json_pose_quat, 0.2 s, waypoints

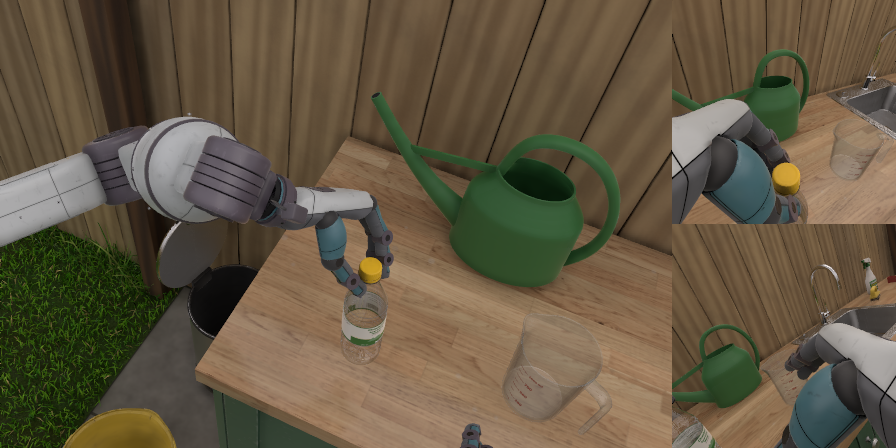R 790 -287 1140, 26 80 -54, 96 -20 17, 119, tips 21 -14 152, 30 130 154, 6 130 155. L 828 -43 1159, 28 -48 -83, -87 -49 -1, 22, tips 21 -35 153, 30 -76 155, 6 -78 154. Camera 535 -507 1910, 29 57 -77, 93 -36 9
{"right": {"position": [0.790, -0.287, 1.140], "rotation": [0.239, -0.656, -0.585, -0.413], "gripper": 0.119, "thumb": [0.021, -0.014, 0.152], "index": [0.030, 0.130, 0.154], "middle": [0.006, 0.130, 0.155]}, "left": {"position": [0.828, -0.043, 1.159], "rotation": [0.142, 0.823, -0.486, 0.256], "gripper": 0.022, "thumb": [0.021, -0.035, 0.153], "index": [0.030, -0.076, 0.155], "middle": [0.006, -0.078, 0.154]}}

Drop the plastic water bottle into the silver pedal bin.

{"right": {"position": [0.790, -0.286, 1.140]}, "left": {"position": [0.824, -0.010, 1.160], "rotation": [0.139, 0.830, -0.476, 0.257], "gripper": 0.007, "thumb": [0.022, -0.044, 0.152], "index": [0.030, -0.069, 0.153], "middle": [0.006, -0.075, 0.154]}}
